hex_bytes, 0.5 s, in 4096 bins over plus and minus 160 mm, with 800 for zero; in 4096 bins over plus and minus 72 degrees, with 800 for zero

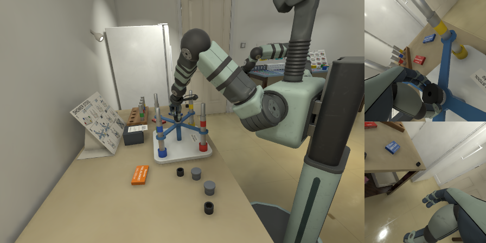R 346 299 1196, 1 100 -1, -48 1 88, 64, tips 12 0 105, 20 77 105, 5 77 106, -9 34 55. L -46 359 895, 1 100 0, 35 -1 -94, 36, tips 13 -14 105, 20 -63 106, 5 -62 106, -8 -33 55. Base. Camera 521, -2 40 92, 100 5 0

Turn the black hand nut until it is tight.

80A8007FE8008008003288008008008008008008008008008008008008007FD8047F3803BFDC1E80F6E27BC7F189F7E380088B7DC8008017D8800800800
